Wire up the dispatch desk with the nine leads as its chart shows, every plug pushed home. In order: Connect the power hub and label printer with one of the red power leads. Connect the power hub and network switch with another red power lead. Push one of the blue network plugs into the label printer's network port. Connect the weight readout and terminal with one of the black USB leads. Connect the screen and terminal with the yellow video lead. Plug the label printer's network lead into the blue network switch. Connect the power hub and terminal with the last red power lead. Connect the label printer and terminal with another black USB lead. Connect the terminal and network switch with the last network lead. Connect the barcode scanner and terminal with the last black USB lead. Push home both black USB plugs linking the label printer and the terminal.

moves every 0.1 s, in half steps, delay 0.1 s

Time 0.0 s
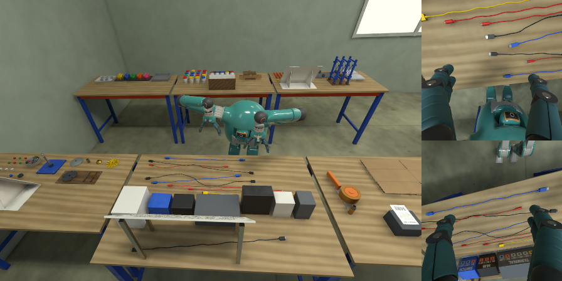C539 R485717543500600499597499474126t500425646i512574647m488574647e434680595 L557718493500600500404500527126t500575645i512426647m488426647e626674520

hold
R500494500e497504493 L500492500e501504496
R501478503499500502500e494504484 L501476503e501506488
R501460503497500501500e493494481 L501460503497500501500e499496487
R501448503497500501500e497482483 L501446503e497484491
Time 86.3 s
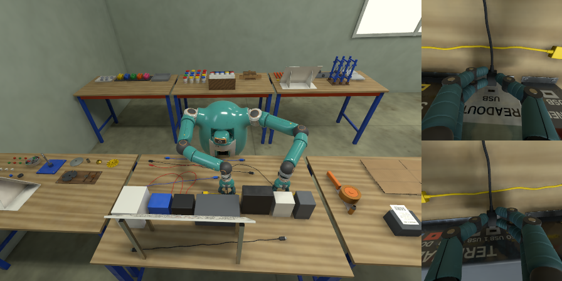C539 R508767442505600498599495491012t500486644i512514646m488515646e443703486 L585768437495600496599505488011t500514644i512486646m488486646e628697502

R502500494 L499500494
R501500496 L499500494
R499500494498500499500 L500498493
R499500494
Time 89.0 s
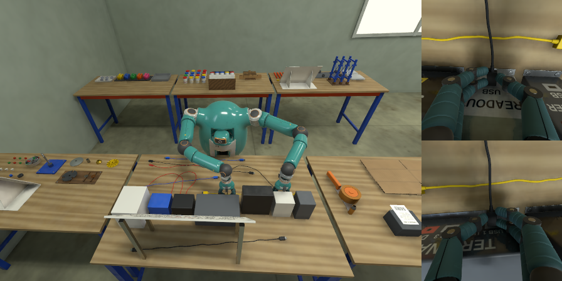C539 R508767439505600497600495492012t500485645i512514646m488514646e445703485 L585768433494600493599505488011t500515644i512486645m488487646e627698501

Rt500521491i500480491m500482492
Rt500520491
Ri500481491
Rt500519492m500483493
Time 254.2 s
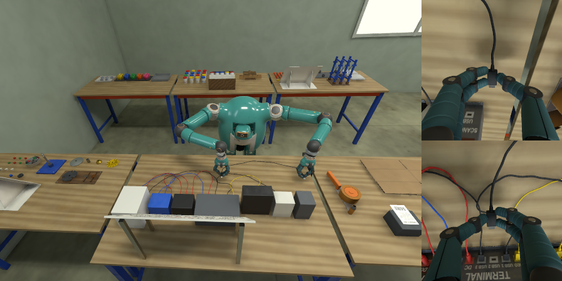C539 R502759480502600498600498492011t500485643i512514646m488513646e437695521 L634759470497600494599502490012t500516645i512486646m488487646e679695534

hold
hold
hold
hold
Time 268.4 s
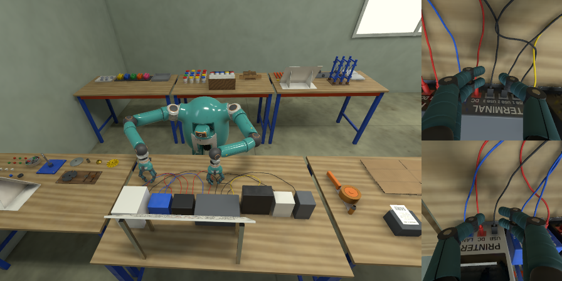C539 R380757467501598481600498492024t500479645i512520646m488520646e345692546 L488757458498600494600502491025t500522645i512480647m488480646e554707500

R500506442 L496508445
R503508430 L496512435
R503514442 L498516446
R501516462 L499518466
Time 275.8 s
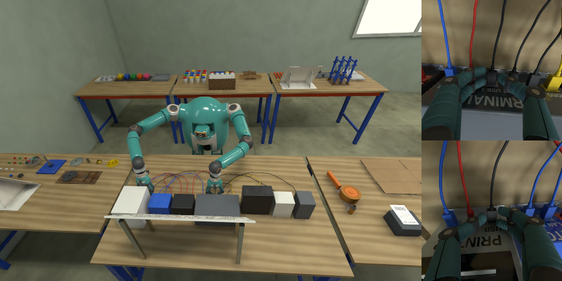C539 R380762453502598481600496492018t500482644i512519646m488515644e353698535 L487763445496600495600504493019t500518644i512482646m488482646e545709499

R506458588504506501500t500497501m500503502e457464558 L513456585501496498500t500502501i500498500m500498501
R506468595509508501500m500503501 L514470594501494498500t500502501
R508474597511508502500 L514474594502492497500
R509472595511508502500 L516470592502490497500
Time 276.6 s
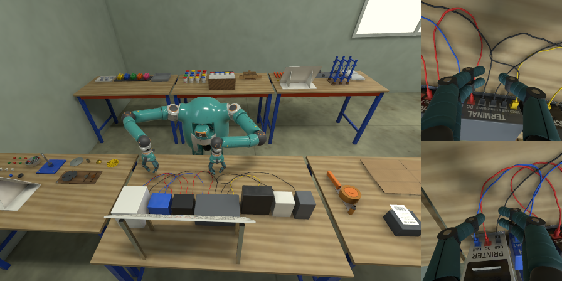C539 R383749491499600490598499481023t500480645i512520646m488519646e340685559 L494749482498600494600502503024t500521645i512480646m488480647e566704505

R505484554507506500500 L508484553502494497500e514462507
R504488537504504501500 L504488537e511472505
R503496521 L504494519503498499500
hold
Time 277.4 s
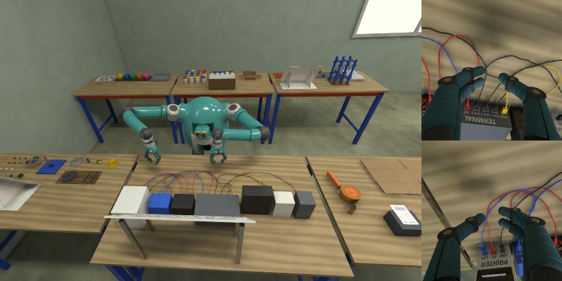C539 R384746502499600495597500477023t500480645i512520646m488519646e339682564 L496746493501600495600500507024t500521645i512480646m488480647e569699506

L500502500
hold
hold
hold
hold
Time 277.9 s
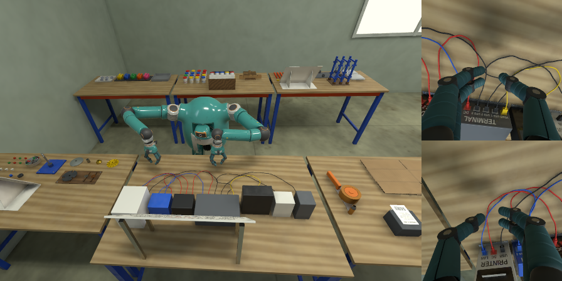C539 R384746502499600495597500477023t500480645i512520646m488519646e339682564 L496746493501600495600500507024t500521645i512480646m488480647e569699506

hold
hold
hold
hold
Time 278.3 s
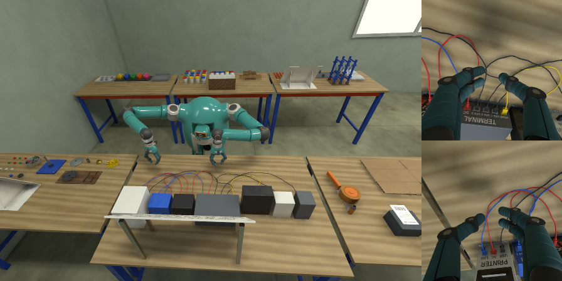C539 R384746502499600495597500477023t500480645i512520646m488519646e339682564 L496746493501600495600500507024t500521645i512480646m488480647e569699506

hold
hold
hold
hold
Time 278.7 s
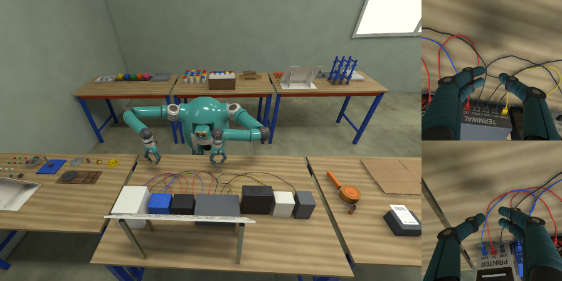C539 R384746502499600495597500477023t500480645i512520646m488519646e339682564 L496746493501600495600500507024t500521645i512480646m488480647e569699506

done
